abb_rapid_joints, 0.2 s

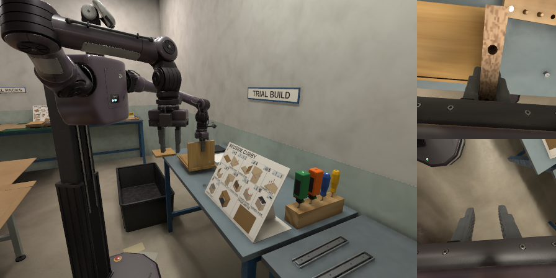R joints 127 58 -122 112 -83 17 49, 444 -289 367, 0 0 -100, 100 0 0, 36. L joints 71 65 -89 89 -74 -9 -38, 461 386 162, -1 2 -100, 48 -88 -2, 16. Torso joints 879. Base. Camera 620 -910 556, -9 97 -24, 100 9 0
T_ROB_R: MoveAbsJ [126.9,58.3,-122.1,111.7,-83.1,17.1,49.2], vmax, fine, tool0;
T_ROB_R: g_MoveTo 36.0;
T_ROB_L: MoveAbsJ [70.9,64.9,-89.5,89.2,-73.7,-9.0,-38.3], vmax, fine, tool0;
T_ROB_L: g_MoveTo 15.8;
Set_torso [879.4];
Set_base [0.0,0.0,0.0];

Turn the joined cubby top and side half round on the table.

T_ROB_R: MoveAbsJ [126.9,58.5,-122.2,111.9,-83.1,17.0,49.2], vmax, fine, tool0;
T_ROB_L: MoveAbsJ [71.3,62.6,-88.6,83.6,-75.7,-9.0,-32.9], vmax, fine, tool0;
T_ROB_L: g_MoveTo 0.8;
Set_base [0.1,0.0,0.0];
